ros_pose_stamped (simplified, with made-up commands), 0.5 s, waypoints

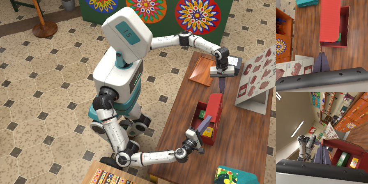R 598 -84 1045, 32 94 14, 40 0 -92, 2. L 630 155 1012, 26 -19 -95, -96 -20 -22, 2. Base. Camera 544 -918 2233, -25 57 -78, 93 37 -2
right_pose: {position: {x: 0.5980, y: -0.0842, z: 1.0452}, orientation: {x: -0.657, y: -0.019, z: -0.262, w: 0.707}}
right_gripper: {position: 0.0017}
left_pose: {position: {x: 0.6296, y: 0.1547, z: 1.0124}, orientation: {x: -0.757, y: 0.633, z: -0.160, w: 0.011}}
left_gripper: {position: 0.0017}
base: {forward: 0.0000, left: 0.0000, turn_left: 0.000}

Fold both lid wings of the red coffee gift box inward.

right_pose: {position: {x: 0.6040, y: -0.0833, z: 1.0368}, orientation: {x: -0.600, y: -0.142, z: -0.380, w: 0.689}}
right_gripper: {position: 0.0000}
left_pose: {position: {x: 0.6293, y: 0.1548, z: 1.0118}, orientation: {x: -0.757, y: 0.633, z: -0.161, w: 0.011}}
left_gripper: {position: 0.0000}
